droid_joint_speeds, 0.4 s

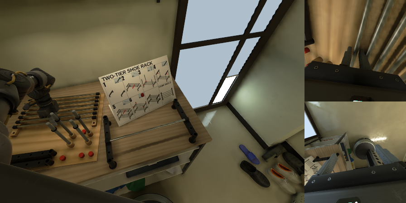R joints 151 59 -133 126 -84 29 -155, 382 -419 394, 0 0 -100, -84 -54 0, 110. L joints 76 49 -133 35 -65 40 14, 413 654 31, -28 -11 -95, 89 35 -30, 21. Torso joints 843. Head 13 49. Camera 126 17 705, 64 14 -76, 22 -98 0

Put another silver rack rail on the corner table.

[0.00, 0.00, 0.00, 0.00, 0.00, 0.00, 0.00, 0.00, 0.00, 0.00, 0.00, 0.01, 0.00, -0.01, -0.01, 1.00, 0.000, 0.00, 0.00]
